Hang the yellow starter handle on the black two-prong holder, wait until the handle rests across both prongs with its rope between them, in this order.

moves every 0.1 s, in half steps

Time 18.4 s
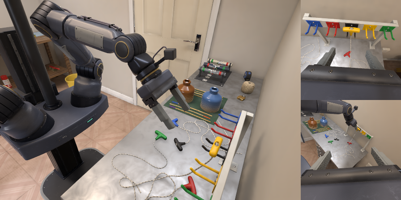C535 R400530336592538505520462409110e296539385 L521572337559570460443501418083e419522399

hold
hold
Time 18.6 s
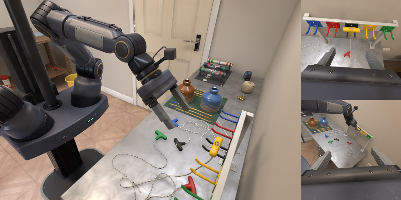C535 R400530336592538505520462409110e296539385 L521572337559570460443501418083e419522399

hold
hold
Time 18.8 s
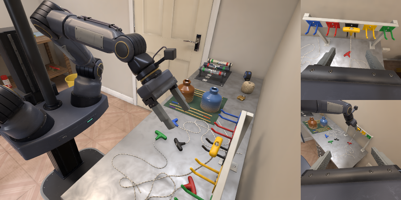C535 R400530336592538505520462409110e296539385 L521572337559570460443501418083e419522399

hold
hold
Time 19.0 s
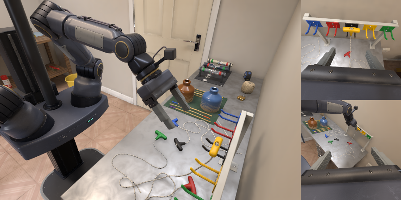C535 R400530336592538505520462409110e296539385 L521572337559570460443501418083e419522399

done
